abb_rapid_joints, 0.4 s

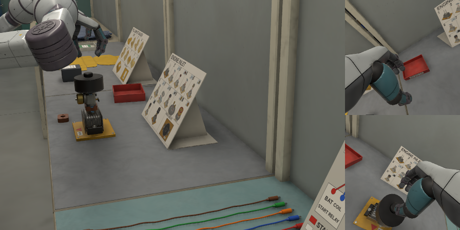R joints 128 44 -72 130 -109 101 -98, 602 -69 316, 0 0 -100, 100 -1 0, 50, tips 21 23 153, 34 93 155, 9 94 154. L joints 93 74 -33 127 74 -94 44, 607 360 314, 0 0 -100, -100 0 0, 70, tips 21 -13 153, 34 -103 155, 9 -103 154. Torso joints 384. Base. Camera 382 -1827 628, 28 91 -31, 95 -31 -3
T_ROB_R: MoveAbsJ [128.3,43.5,-72.4,129.9,-109.0,100.7,-98.2], vmax, fine, tool0;
T_ROB_R: g_MoveTo 50.1;
T_ROB_R: Set_thumb [21.4,23.0,153.0];
T_ROB_R: Set_index [33.8,93.3,154.9];
T_ROB_R: Set_middle [8.7,93.7,154.3];
T_ROB_L: MoveAbsJ [92.7,73.6,-32.6,127.1,74.0,-93.6,44.4], vmax, fine, tool0;
T_ROB_L: g_MoveTo 70.0;
T_ROB_L: Set_thumb [21.4,-12.6,153.4];
T_ROB_L: Set_index [33.6,-102.9,154.7];
T_ROB_L: Set_middle [8.8,-103.0,154.2];
Set_torso [384.0];
Set_base [0.0,0.0,0.0];

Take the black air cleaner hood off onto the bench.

T_ROB_R: MoveAbsJ [123.2,46.0,-75.5,134.9,-115.1,99.4,-94.6], vmax, fine, tool0;
T_ROB_R: g_MoveTo 50.2;
T_ROB_R: Set_thumb [21.1,22.5,152.9];
T_ROB_R: Set_index [33.8,93.4,154.9];
T_ROB_R: Set_middle [8.7,93.8,154.3];
T_ROB_L: MoveAbsJ [92.6,73.7,-32.6,127.0,74.0,-93.5,44.4], vmax, fine, tool0;
T_ROB_L: g_MoveTo 70.5;
T_ROB_L: Set_thumb [21.5,-12.1,153.4];
T_ROB_L: Set_index [33.6,-103.0,154.8];
T_ROB_L: Set_middle [8.8,-102.9,154.3];
Set_base [0.1,-0.2,0.0];
